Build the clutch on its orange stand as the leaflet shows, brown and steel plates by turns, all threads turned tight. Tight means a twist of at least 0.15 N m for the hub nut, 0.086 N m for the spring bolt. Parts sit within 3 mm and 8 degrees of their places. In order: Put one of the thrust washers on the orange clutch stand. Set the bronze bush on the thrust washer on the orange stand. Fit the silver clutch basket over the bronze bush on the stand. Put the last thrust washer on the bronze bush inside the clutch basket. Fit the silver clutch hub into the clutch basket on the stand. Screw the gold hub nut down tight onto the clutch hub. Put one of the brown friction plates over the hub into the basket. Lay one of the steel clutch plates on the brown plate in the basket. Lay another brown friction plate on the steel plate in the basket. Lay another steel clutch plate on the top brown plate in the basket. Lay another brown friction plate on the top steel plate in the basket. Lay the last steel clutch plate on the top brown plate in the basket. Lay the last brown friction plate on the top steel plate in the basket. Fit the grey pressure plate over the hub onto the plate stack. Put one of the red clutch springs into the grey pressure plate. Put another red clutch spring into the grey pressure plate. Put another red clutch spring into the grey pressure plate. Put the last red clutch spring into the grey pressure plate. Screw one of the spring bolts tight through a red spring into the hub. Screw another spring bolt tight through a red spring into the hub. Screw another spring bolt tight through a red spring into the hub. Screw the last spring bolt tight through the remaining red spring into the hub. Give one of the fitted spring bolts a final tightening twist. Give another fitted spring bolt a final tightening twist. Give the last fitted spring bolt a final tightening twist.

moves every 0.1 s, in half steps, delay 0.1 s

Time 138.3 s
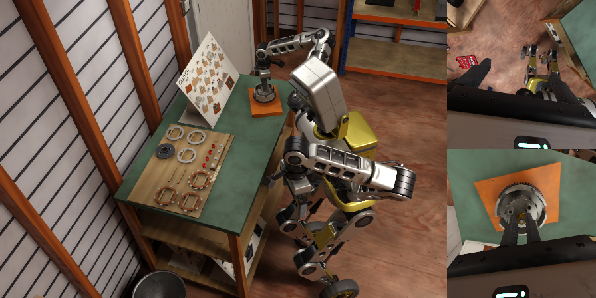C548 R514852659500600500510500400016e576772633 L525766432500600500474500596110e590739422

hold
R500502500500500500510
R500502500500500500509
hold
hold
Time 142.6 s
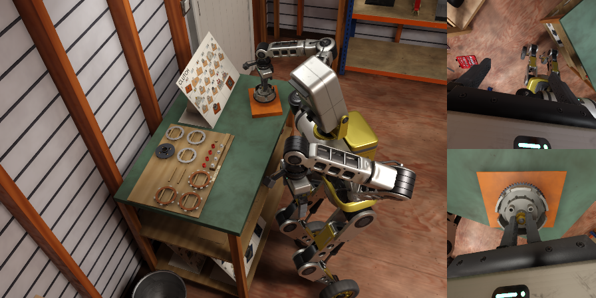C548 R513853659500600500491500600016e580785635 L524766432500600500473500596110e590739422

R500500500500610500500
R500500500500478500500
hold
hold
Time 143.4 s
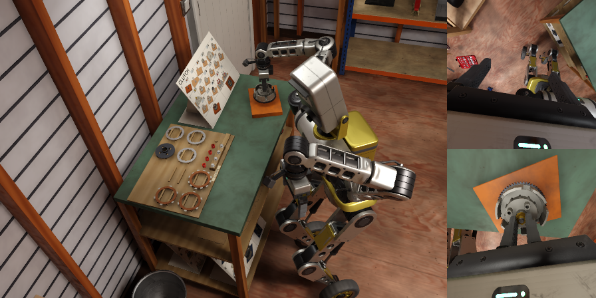C548 R513853659501600500511500599017e580784635 L524766432500600500473500596110e590739422

R500498500500548500500
R500498500500520500500
hold
hold
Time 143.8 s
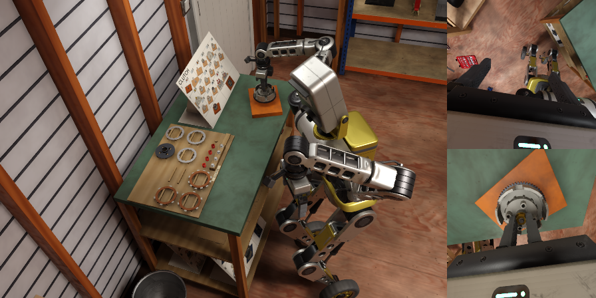C548 R513853659501600500532500595018e580784635 L524766432500600500474500596110e590739422

hold
hold
hold
R503496501
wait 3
R502496499500500500540
R502496499500500500540
R500498500500502500540
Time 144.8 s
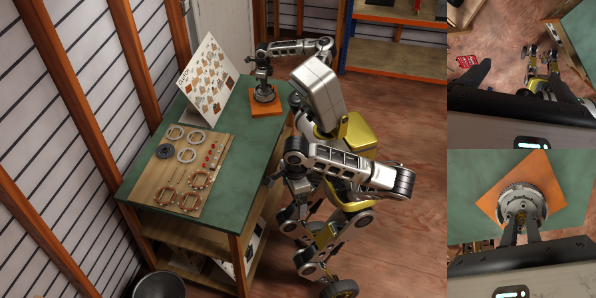C548 R514852659501600500532500595044e580784635 L524766432500600500474500596110e590739422

R500502500500502500540
R500502500500500500540
R500500500500500500517
hold
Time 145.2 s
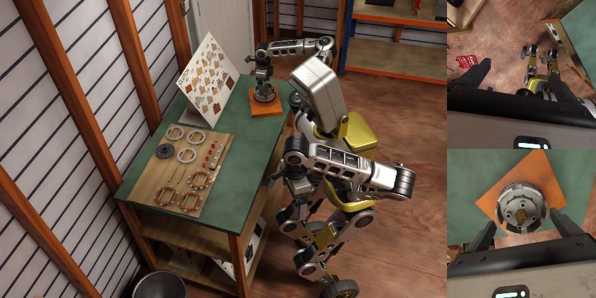C548 R514852659501600500532500595110e580784635 L524766432500600500474500596110e590739422

hold
R499484498500498500500
R497456495
R482446473500496500500
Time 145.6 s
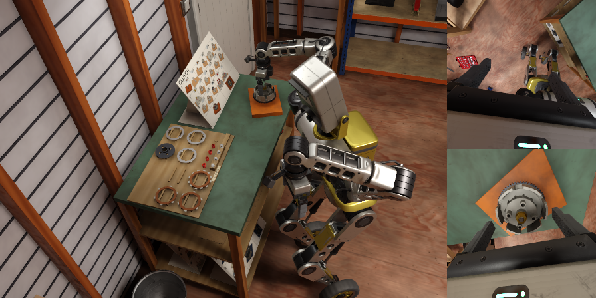C548 R513850658500600500532500595110e580783634 L524766432500600500474500596110e590739422

R461462441500492500500
R445486421500488500500
R440502412500488500500
R438510409498490501500
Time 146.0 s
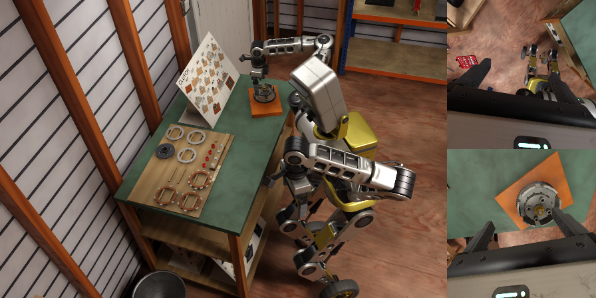C548 R505843645500600501526499597110e574781637 L524766432500600500473500596110e590739422

R440512408498490501500e438512524
R438514409500488500500e427518526
R439514411500488500500e419520524
R441512410497490499500e410528520
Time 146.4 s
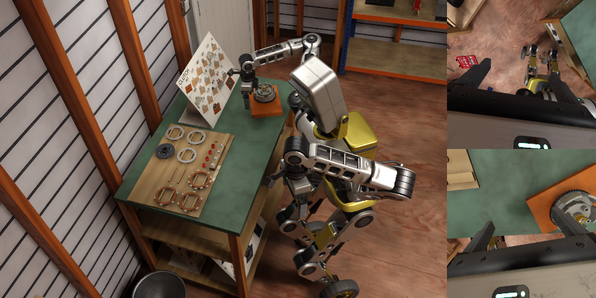C548 R491846624500600501517499598110e558784642 L524766432500600500473500596110e590739422

R439512411498490501500
R438514409500488500500
R440514408500488500500
R439512411500490500500
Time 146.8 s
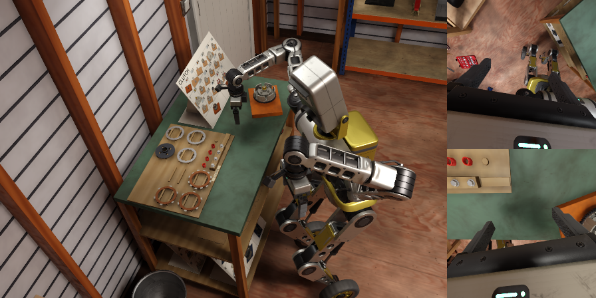C548 R478849604501600500509500600110e535793643 L524766432500600500473500596110e590739422

R439512411500490500500
R440514408498488501500
R440514408498488501500
R439512411501488502500
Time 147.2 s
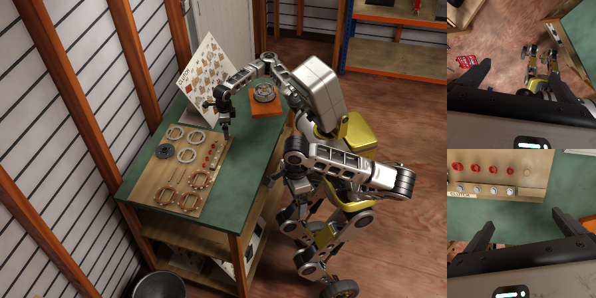C548 R465851584501600500501500600110e510805635 L524766432500600500474500596110e590739422

R439512411501488502500
R440512408500490500500e416530426
R440514408500490500500e422518421
R438512409499488503500e430516416
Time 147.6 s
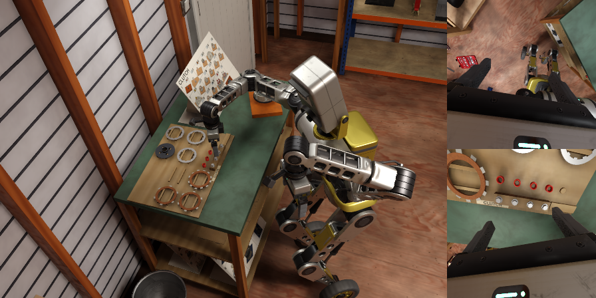C548 R452854563501600501493500600110e491813618 L524766432500600500473500596110e590739422

R442512411499488503500
R447520420498490501500
R454534432498490501500
R466544450498492501500
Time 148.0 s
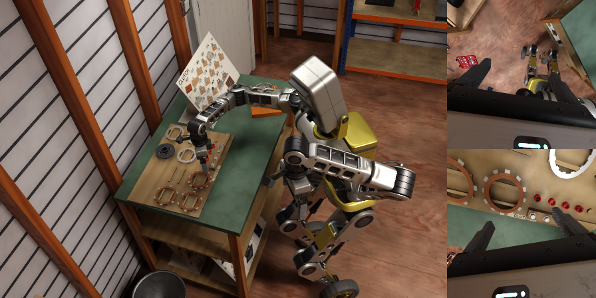C548 R439858545500600500485500599110e481816600 L524766432500600500473500596110e590739422

R480550470499494503500
R490546487501496502500
R495536496500498500500
R497524499
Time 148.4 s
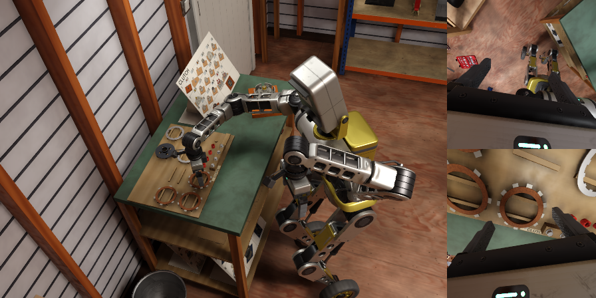C548 R436868538500600501481499598110e480820595 L524766432500600500474500596110e590739422

hold
hold
hold
R498510501
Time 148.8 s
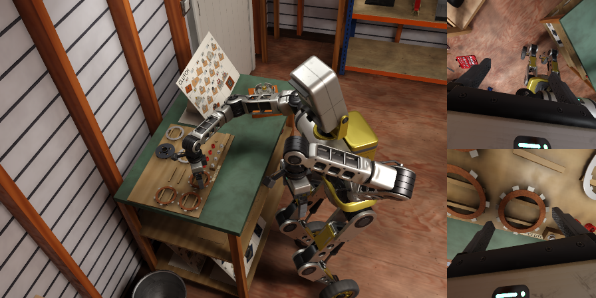C548 R435870539500600500481500598110e480820595 L524766432500600500473500596110e590739422

R498520501499500503500
R498522501
R499516503
R500508500
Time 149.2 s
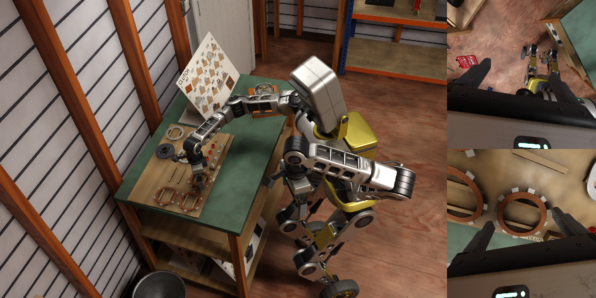C548 R435873539499600500481500598110e480822595 L524766432500600500473500596110e590739422

hold
R500500500
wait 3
R500502500
hold
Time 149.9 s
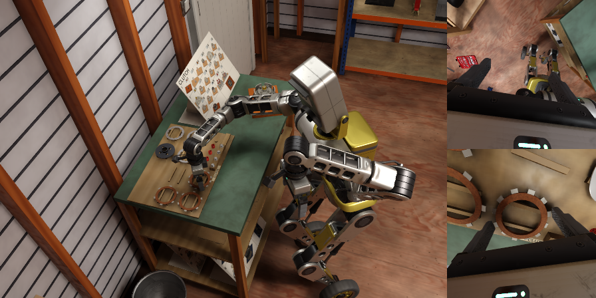C548 R435874539499600500481500598110e481822595 L524766432500600500473500596110e590739422

hold
hold
R500500500500500500497
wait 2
R500500500500500500497
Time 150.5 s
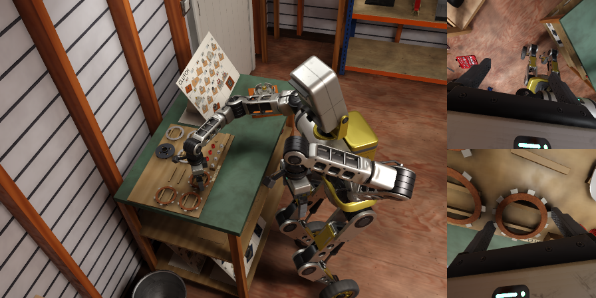C548 R435874539499600500481500598107e481822595 L524766432500600500473500596110e590739422

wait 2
R501488502500502500496
R502466503500502500509
R512448516500508500500
R528442540500516500500
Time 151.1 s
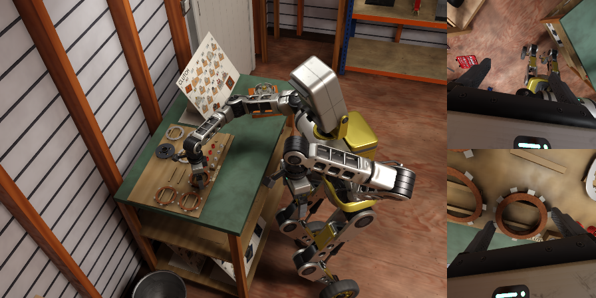C548 R435870540499600500482500598106e481820597 L524766432500600500473500596110e590739422

R542450564499520498500e529476569
R553466580501522497500e545480585
R560478588501524497500e556480588
R562484591501524497500
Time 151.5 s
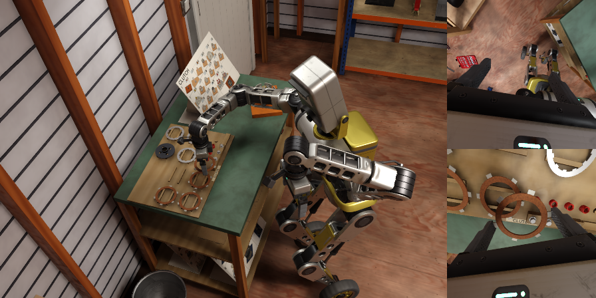C548 R445860555499600500498500600107e489815615 L524766432500600500473500596110e590739422

R559482590500524500500
R561484589500524500500
R562484591501524497500
R562484591501524497500
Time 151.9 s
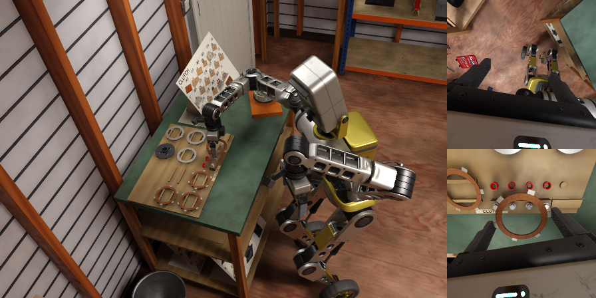C548 R459856575499600500516500599107e507808632 L524766432500600500473500596110e590739422

R561484589500524500500
R561484589500524500500
R559482590499524498500
R559482590499524498500e611440519
